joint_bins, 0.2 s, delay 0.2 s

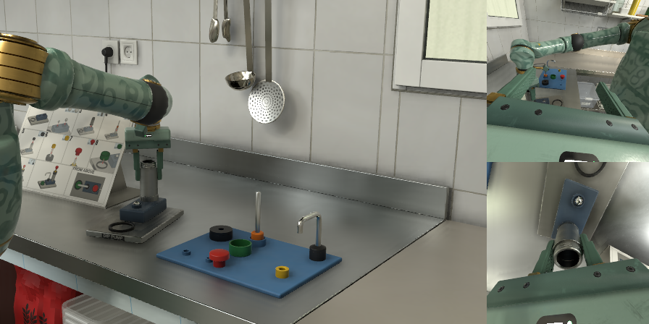R joints 75 7 -79 56 -143 106 149, 553 -60 117, 0 0 -100, -71 71 0, 43. L joints 37 55 -29 109 -59 73 -95, 400 149 351, -5 -100 -7, -99 6 -12, 110. Torso joints 458. Base. Camera -638 -1153 546, 80 54 -24, 56 -83 1

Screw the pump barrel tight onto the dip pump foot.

128 127 129 126 127 129 86 126 128 127 127 127 128 129 127 255 129 128 128 128
